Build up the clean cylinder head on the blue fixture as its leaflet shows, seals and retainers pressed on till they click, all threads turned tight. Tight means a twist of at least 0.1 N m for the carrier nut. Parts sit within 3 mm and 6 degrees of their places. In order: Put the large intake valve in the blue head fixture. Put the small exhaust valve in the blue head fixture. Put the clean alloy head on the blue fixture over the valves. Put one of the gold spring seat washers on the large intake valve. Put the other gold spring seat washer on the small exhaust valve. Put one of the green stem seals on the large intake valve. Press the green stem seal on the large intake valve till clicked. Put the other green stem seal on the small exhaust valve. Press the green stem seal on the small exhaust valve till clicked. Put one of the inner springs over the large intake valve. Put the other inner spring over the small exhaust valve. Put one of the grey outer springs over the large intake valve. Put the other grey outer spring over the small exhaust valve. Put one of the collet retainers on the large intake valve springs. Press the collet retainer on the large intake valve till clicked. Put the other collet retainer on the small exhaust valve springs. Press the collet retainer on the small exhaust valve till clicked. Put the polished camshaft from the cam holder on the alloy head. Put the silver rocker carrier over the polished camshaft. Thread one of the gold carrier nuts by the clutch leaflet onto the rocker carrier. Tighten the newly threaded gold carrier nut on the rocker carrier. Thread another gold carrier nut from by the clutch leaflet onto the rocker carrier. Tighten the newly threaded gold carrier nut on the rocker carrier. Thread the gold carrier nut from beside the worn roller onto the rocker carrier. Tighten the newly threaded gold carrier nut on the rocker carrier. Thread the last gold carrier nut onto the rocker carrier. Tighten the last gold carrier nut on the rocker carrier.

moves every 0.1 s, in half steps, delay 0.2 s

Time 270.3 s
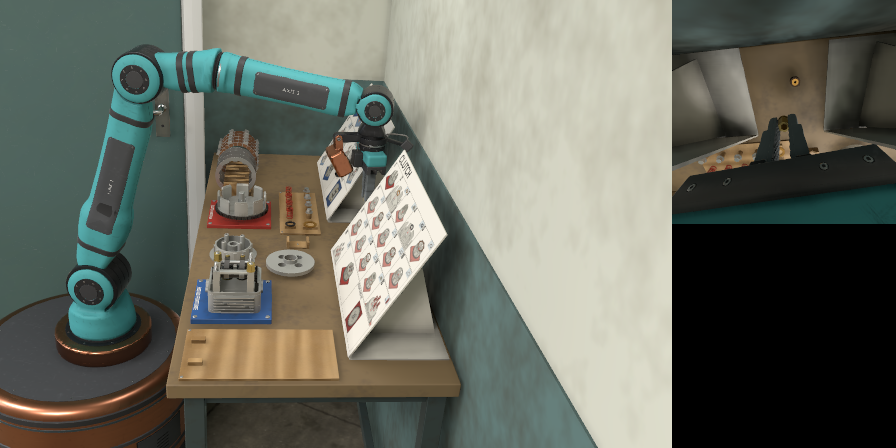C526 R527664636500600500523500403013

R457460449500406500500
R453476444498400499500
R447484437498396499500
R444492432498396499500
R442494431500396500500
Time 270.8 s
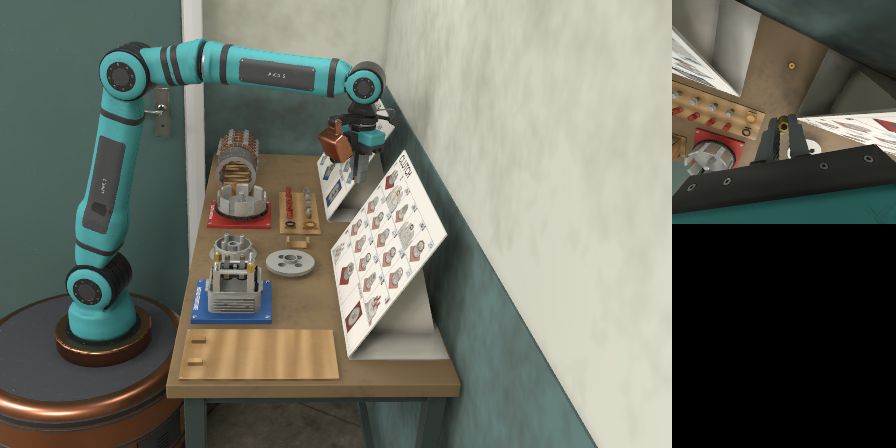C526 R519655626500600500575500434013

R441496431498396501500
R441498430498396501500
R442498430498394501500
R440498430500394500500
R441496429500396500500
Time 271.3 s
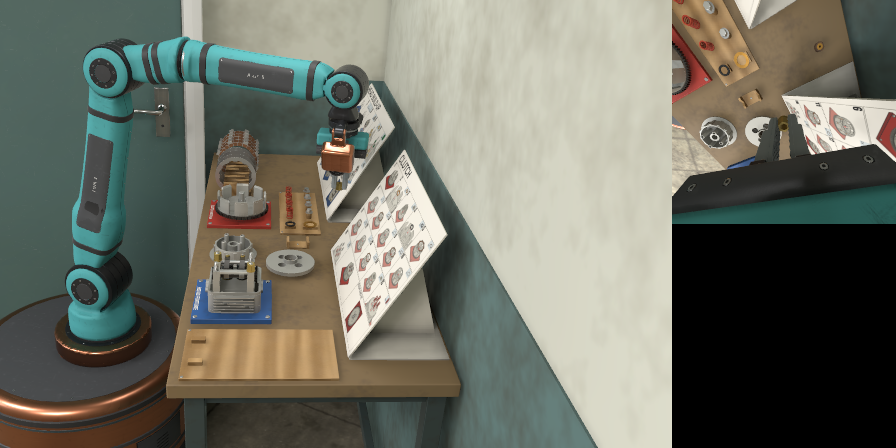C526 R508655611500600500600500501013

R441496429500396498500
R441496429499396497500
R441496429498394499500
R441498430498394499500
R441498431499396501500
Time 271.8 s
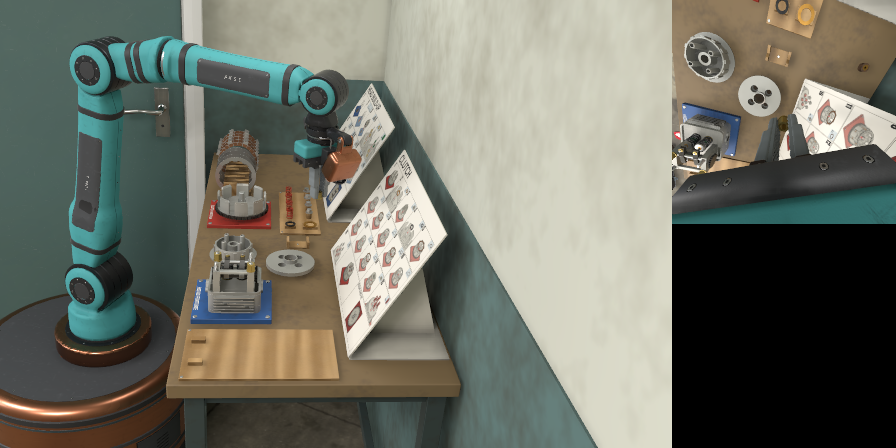C526 R496654596500600501573499568013

R441496429500396500500
R440498428500396500500
R442498428500394500500
R441498430498394500500
R440496430498396500500
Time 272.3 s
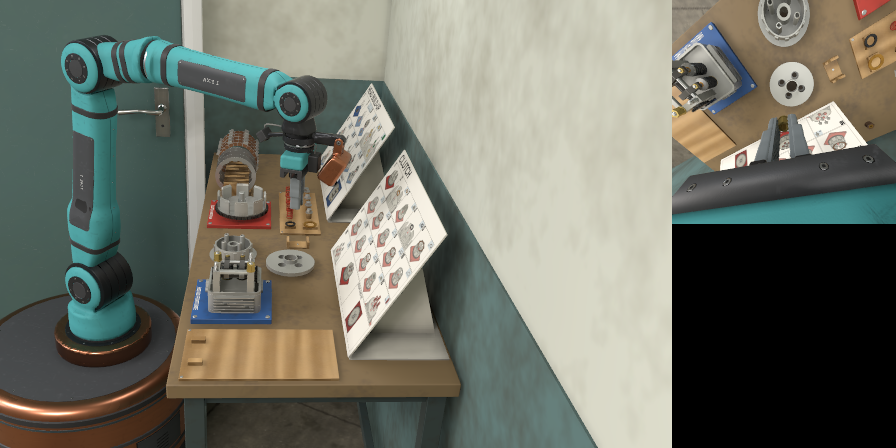C526 R485655582500600501508499600013

R441496430498396500500
R440496429500396500500
R442496429500394500500
R442498428499394502500
R441498429499396502500
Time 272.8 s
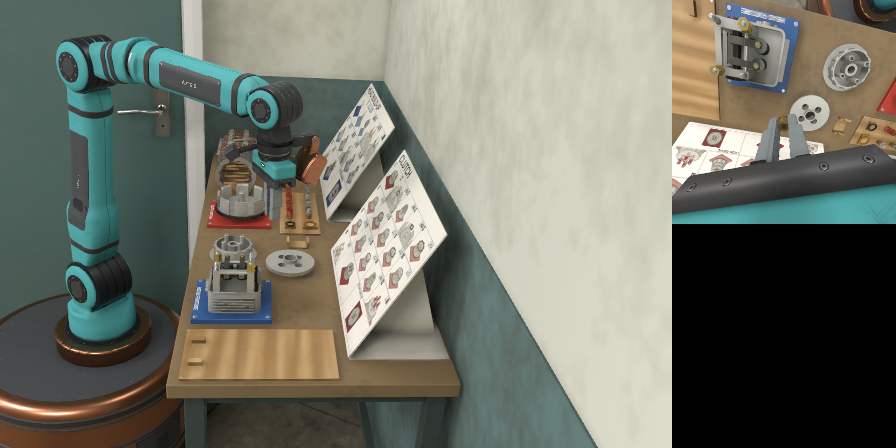C526 R473654567500600500439500579013

R441498429499396501500
R441496429500396500500
R443496430500396500500
R441496431498396501500
R444498433498396500500
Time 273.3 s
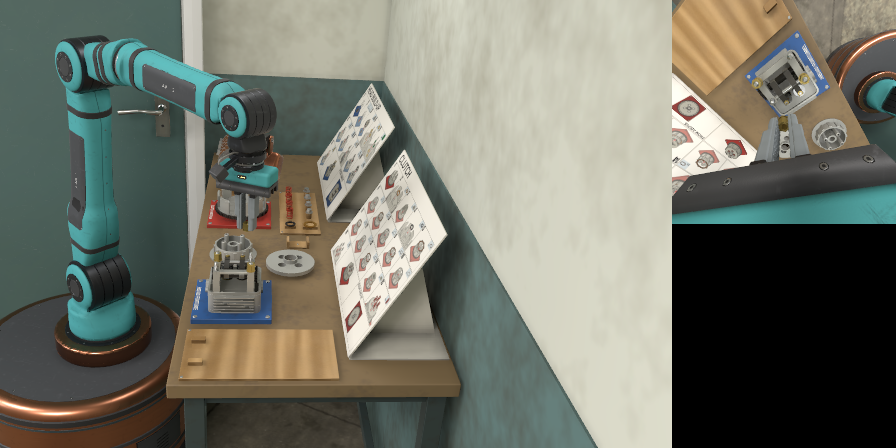C526 R462654552500600501401500517013

R444500435498400500500
R454508446498418500500
R468524464498448499500
R483528482499474502500
hold
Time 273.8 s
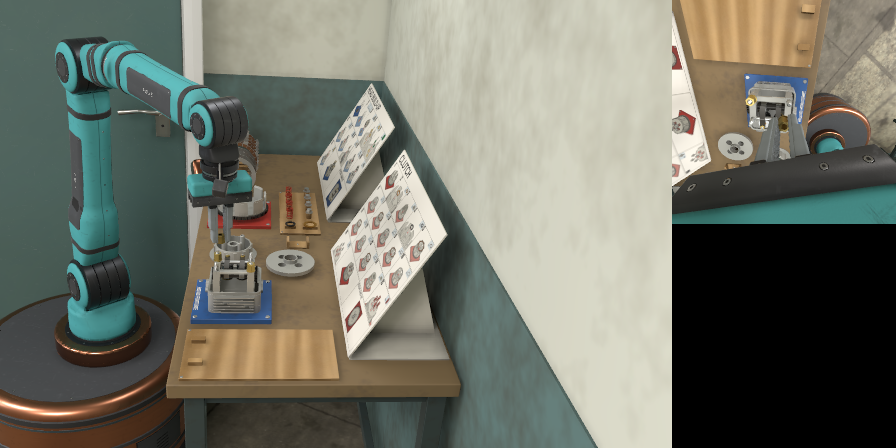C526 R452656540501600500411501455013

R496508500
hold
hold
hold
hold
hold
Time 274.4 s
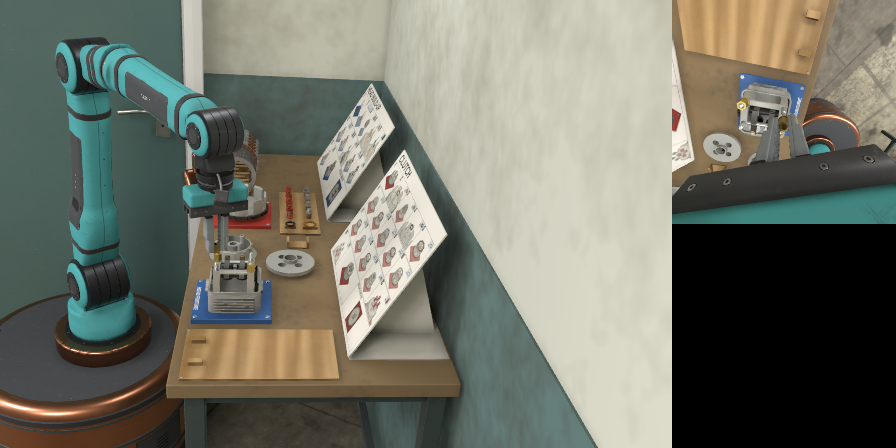C526 R451659539500600500412500452013

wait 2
R499512502
R499524502499502497500
R499538502
R499538502
R499534502
R499526502
R497516501
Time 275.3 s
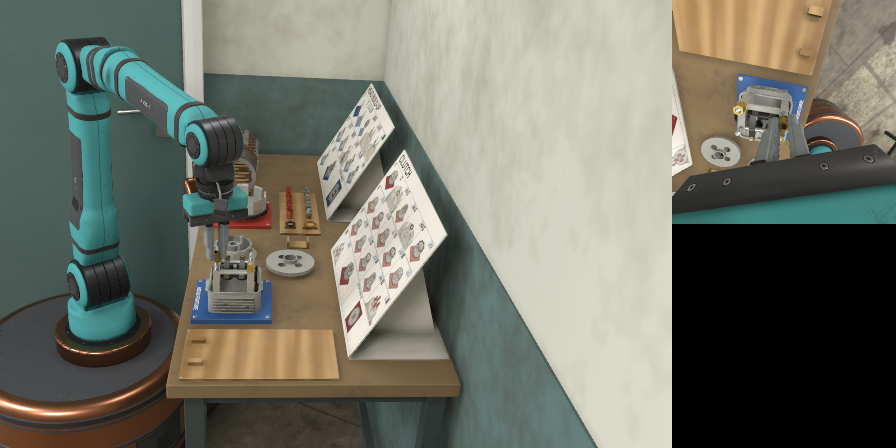C526 R452665539501600500412500453013

hold
hold
R499498502
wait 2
R499498502500544500500
R499498502500586500500
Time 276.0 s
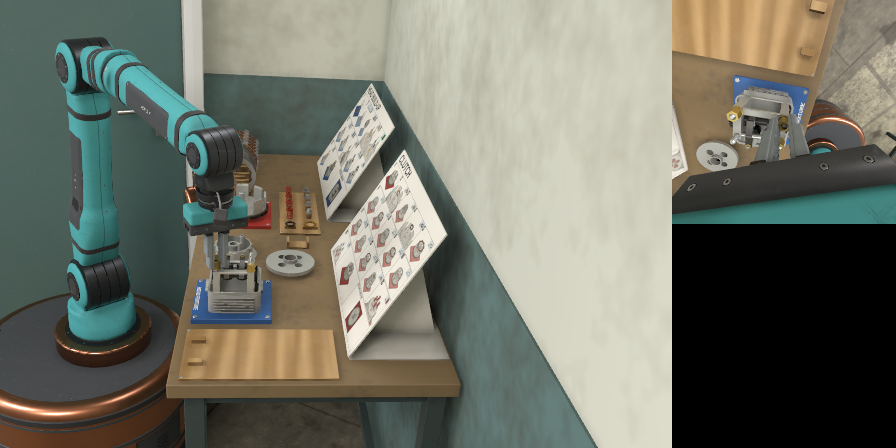C526 R452668539500600500412500453013

R499498502500622500500
R499498502500634500500
R498498502500638500500
R498498502500640500500
R499498502502640500500
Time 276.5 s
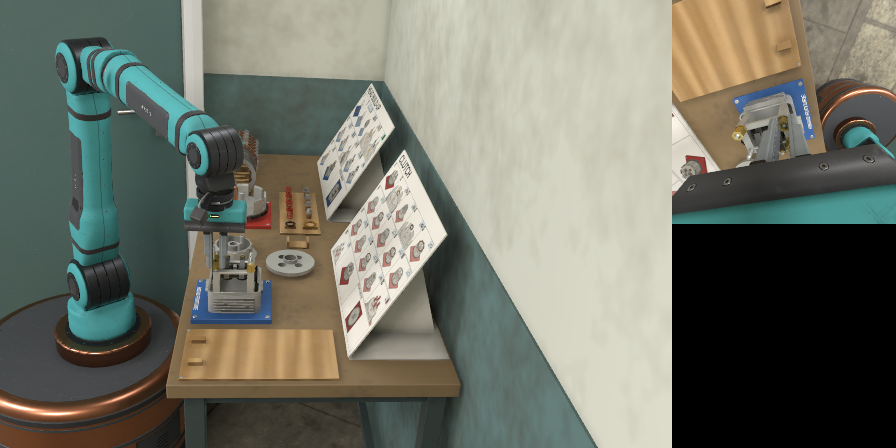C526 R452668539500600500401500515013

R499498503502640499500
R498498501502638499500
R499498501501638499500
R499498502501638498500
R499498502500638500500
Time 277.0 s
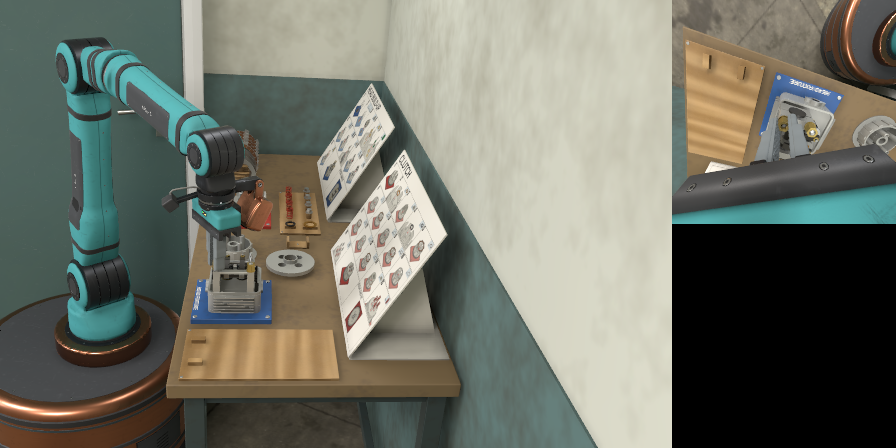C526 R452668539500600500458500591013

R500498502500638500500
R498498502500638500500
R499498502500638498500
R499498503500638500500
R498498501500638500500
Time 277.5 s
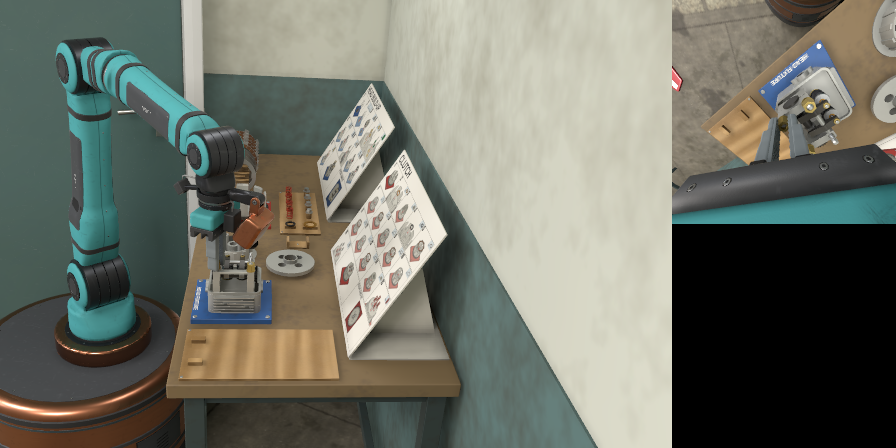C526 R452668539500600500551500586013

R499498501500640500500
R499498502500640500500
R499498502500638500500
R500498502500638500500
R498498502500638500500
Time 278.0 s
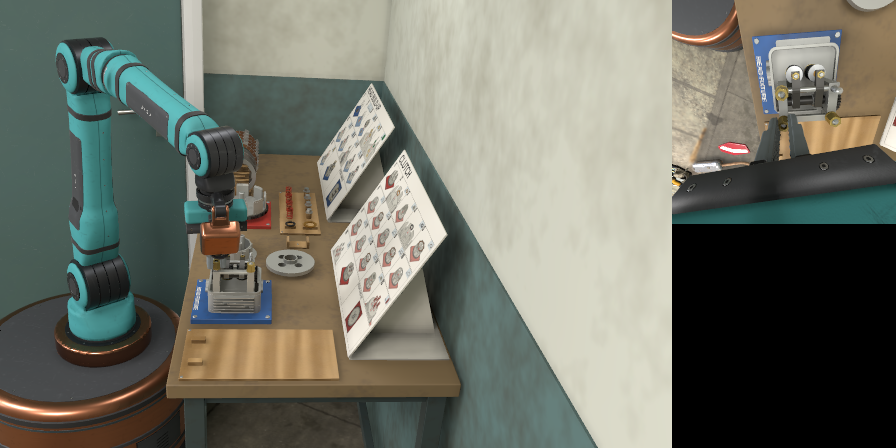C526 R452668539500600501600500505013

R499498502500638500500
R499498503500638500500
R498498501500638500500
R499498501500638500500
R499498502500638500500
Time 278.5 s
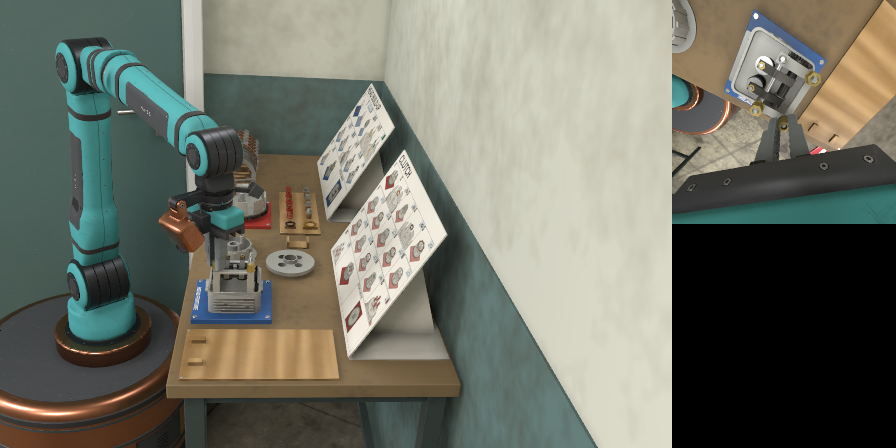C526 R452668539500600500561500421013

R499498502500638500500
R500498502500638500500
R498498502502632500500
R498498502502596500500
hold
